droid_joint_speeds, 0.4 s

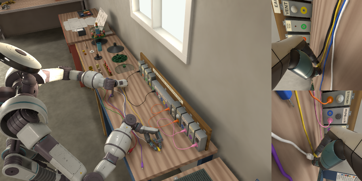R joints 60 41 -48 106 -8 -92 18, 756 -353 18, 8 -77 -63, 100 8 3, 0, tips 21 45 154, 24 75 156, 8 54 93. L joints 68 51 -59 107 0 -89 28, 749 410 18, 8 77 -63, -100 7 -4, 0, tips 21 -44 153, 24 -74 157, 9 -54 93. Torso joints 461. Base. Camera 375 -1187 1194, 24 76 -61, 93 -35 -7

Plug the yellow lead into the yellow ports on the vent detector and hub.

[0.05, 0.01, 0.04, 0.08, 0.05, -0.08, -0.07, 1.00, 0.002, 0.012, -0.007, 0.002, -0.010, -0.004, 0.000, -0.003, -0.010, 0.08, 0.04, 0.01, 0.08, 0.08, -0.07, -0.04, 1.00, 0.003, -0.016, -0.006, 0.001, 0.008, -0.003, 0.000, 0.002, -0.016, -0.002, 0.000, 0.000, 0.000]
